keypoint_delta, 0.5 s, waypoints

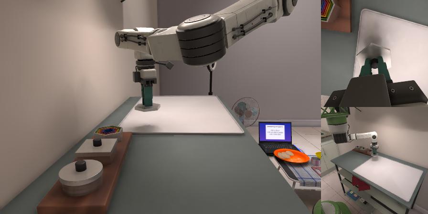R -54 186 812, 0 100 0, -32 0 95, 20. Base. Camera 289, -1 25 97, 100 3 0

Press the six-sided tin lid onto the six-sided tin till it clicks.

R394486359502499512499500489 B500500500
